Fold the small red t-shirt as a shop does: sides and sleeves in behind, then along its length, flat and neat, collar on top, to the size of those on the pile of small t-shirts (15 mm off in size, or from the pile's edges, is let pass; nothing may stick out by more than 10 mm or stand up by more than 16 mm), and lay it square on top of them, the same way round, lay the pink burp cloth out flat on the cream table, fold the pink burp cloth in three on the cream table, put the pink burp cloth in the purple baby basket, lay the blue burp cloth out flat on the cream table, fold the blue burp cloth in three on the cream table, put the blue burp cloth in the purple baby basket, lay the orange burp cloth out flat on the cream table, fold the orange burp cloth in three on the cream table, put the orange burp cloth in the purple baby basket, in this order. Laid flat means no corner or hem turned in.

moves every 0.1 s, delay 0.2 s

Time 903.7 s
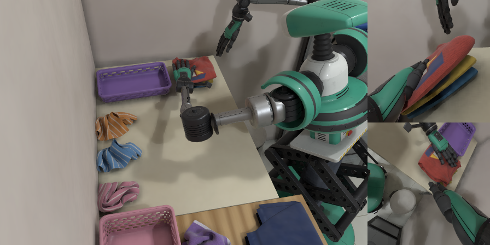C544 R565722608549587510415550483029t555604575i527643597m504653602r482645598l460623585e645673616 L503755581497587549505549413029t557396574i527356597m504349605r482355597l461377585e512701457

Lt497499500m501494492
Lt499500500m501494491
Lt501501500m501494490
L500499499m500498495
L500486499t503501501m500500499
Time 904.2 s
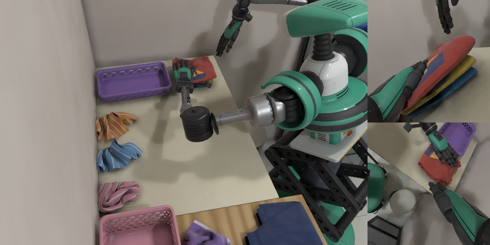C544 R565722608549587510415550483029t555604575i527643597m504653602r482645598l460623585e645673616 L503755581497587549506549413028t553395574i527356597m505347603r482355597l461377585e512701457

L500474499m499501502
L500468499500501501500t502501500
L500471497499502501500t499500500
L499474494497505501500e499483495
L498476490496507501500e500486494
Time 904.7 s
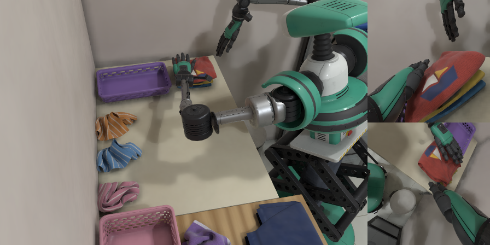C544 R565722608549587510415550483029t555604575i527643597m504653602r482645598l460623585e645673616 L503745581497588548504548412030t556397575i527356597m504346601r482355597l461377585e512697455

L496475484495509501500
L495474477495510500500
L493476470495511500500
L491477464495511501500
L489480458494510501500
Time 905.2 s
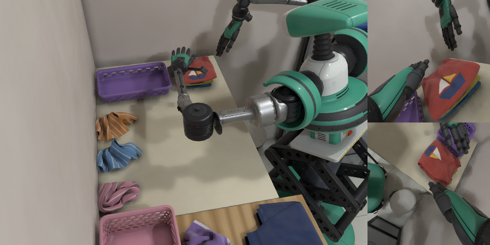C544 R565722608549587510415550483029t555604575i527643597m504653602r482645598l460623585e645673616 L501732572502591541491541409030t555396575i527356597m504347602r482355597l461377585e513692450

L488483454494510500500
L487486451494510500500
L486490450495509500500
L486493451495508501500
L486495452495507501500
